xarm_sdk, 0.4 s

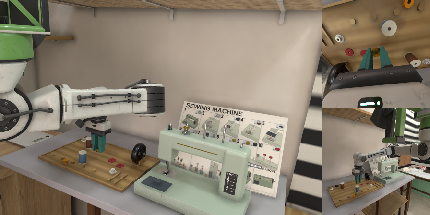R 775 232 65, 0 0 -100, -16 99 0, 23. Base. Camera 126 -556 540, 78 57 -27, 60 -79 6
arm.set_servo_cartesian([774.6, 232.2, 64.6, -179.9, 0.2, -171.1])
arm.set_gripper_position(211)
base.move(0.0, 0.0, 0.0)

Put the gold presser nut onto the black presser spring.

arm.set_servo_cartesian([786.5, 186.7, 109.7, -179.7, 0.1, -155.0])
arm.set_gripper_position(131)
